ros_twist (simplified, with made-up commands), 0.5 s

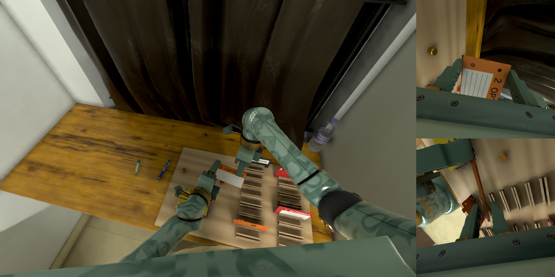R 387 -146 947, -26 16 -95, 83 -47 -31, 20. L 408 -61 911, 81 -46 -37, 33 -18 93, 76. Base. Camera 96 -7 1541, 60 -5 -80, -9 -100 0

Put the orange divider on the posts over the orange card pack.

right_twist: {linear: {x: -0.151, y: -0.057, z: -0.058}, angular: {x: -0.13, y: -0.27, z: 0.19}}
right_gripper: {position: 0.020}
left_twist: {linear: {x: -0.032, y: 0.068, z: -0.045}, angular: {x: 0.28, y: 0.63, z: 0.10}}
left_gripper: {position: 0.072}
cmd_vel: {linear: {x: 0.000, y: 0.000}, angular: {z: 0.000}}
